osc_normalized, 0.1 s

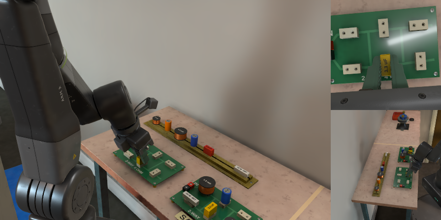R 299 -117 40, 31 -22 -93, -57 -82 0, 13. Camera -365 -304 563, 86 17 -47, 21 -98 4

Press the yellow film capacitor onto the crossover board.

[0.002, 0.002, 0.018, -0.001, 0.006, 0.000, 0.49]
